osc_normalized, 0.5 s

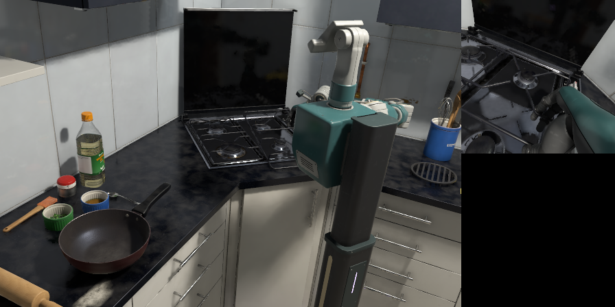R 612 -277 975, 7 34 -94, 98 -20 0, 30, tips 15 7 124, 23 59 124, 4 46 123, -10 43 56, -22 42 51. Base. Camera -870 909 1751, 77 -45 -45, -48 -87 6

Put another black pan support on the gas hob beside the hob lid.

[0.224, -0.033, -0.002, 0.040, 0.166, 0.047, 0.68, 0.000, 0.000, 0.000, 0.000, 0.000, 0.000, 0.000, 0.000, 0.000, 0.000, 0.000, 0.000, 0.000, 0.000, 0.000, 0.000, 0.000, 0.000]
